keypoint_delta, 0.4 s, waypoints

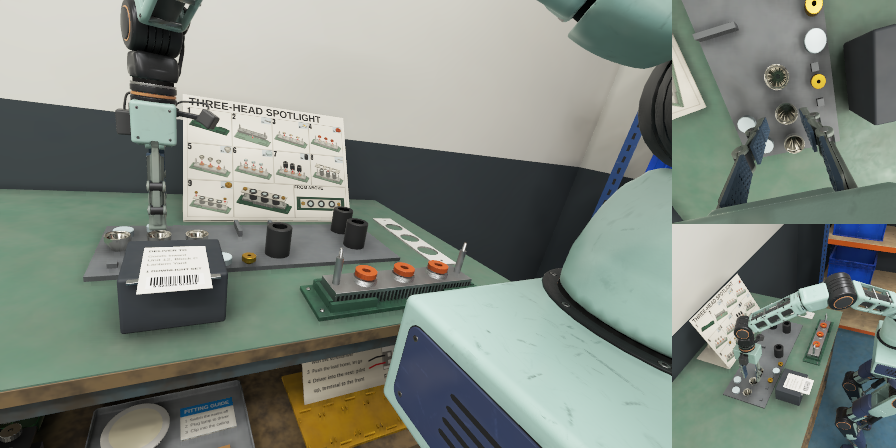R -279 216 549, 1 100 0, 43 0 -90, 51. Base. Camera 291, 5 33 94, 99 -15 0

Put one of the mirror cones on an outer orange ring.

R503529496499499499499499499 B500500500
